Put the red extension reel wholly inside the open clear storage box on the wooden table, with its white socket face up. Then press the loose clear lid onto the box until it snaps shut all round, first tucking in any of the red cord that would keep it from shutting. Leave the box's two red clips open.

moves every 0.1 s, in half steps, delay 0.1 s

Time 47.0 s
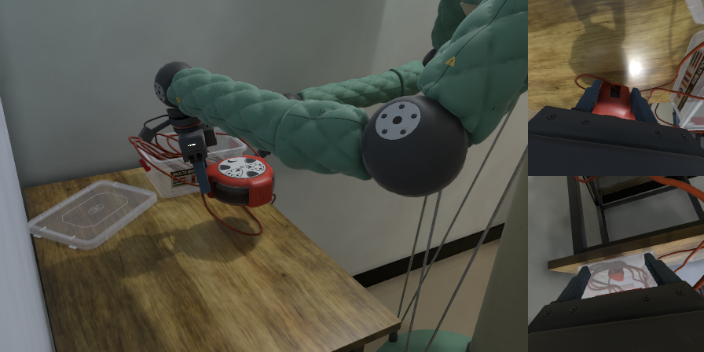C526 R486639548433564463548499412096e641579608 L477616474521598504487499599054e551552379

hold
hold
hold
hold
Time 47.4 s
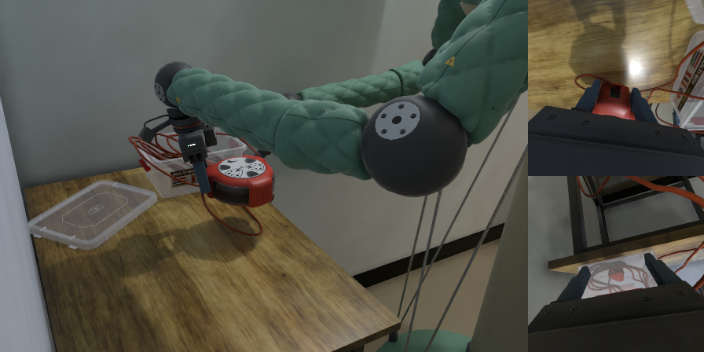C526 R486639548433564463548499412096e641579608 L477616474521598504487499599054e551552379

hold
hold
hold
hold
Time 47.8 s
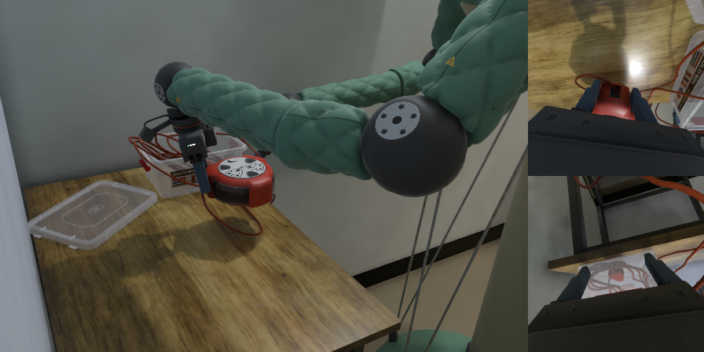C526 R486639548433564463548499412096e641579608 L477616474521598504487499599054e551552379

hold
hold
hold
hold
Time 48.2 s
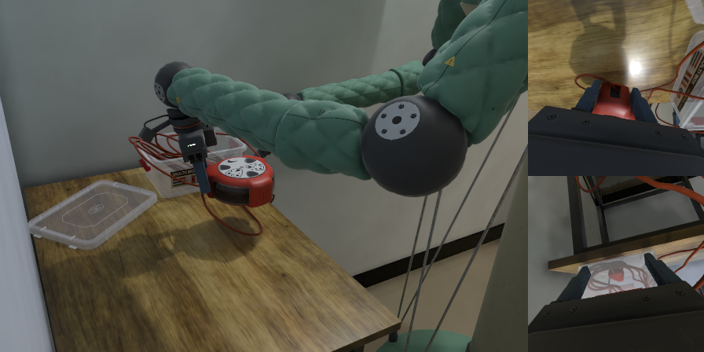C526 R486639548433564463548499412096e641579608 L477616474521598504487499599054e551552379

hold
hold
hold
hold
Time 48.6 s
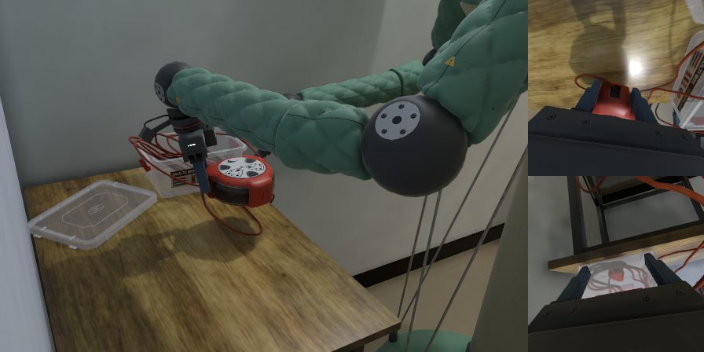C526 R486639548433564463548499412096e641579608 L477616474521598504487499599054e551552379

hold
hold
R504494501487516496500 L498498487501484498500
R509488505471530491500 L492500474501468498500
R516480508463540486500 L485504463501456498500
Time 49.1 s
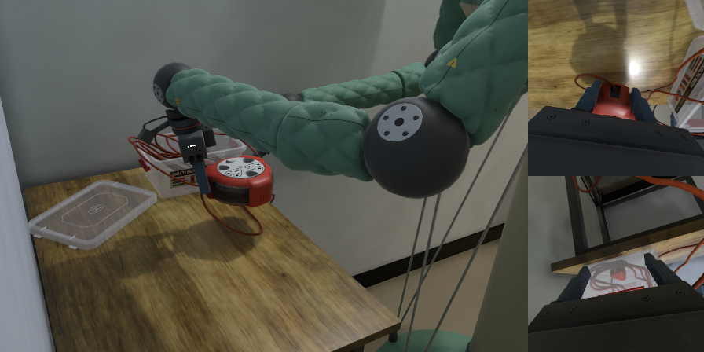C526 R487638549432563464538488408096e645581602 L475617472521598506475499597054e553553378

R523472514457544484500 L477508461500452500500
R530468518451550484500 L473510460500446500500
R537464523447552483500 L476512458501442498500
R544468525441556481500e560520375 L480512458501438498500e525514489
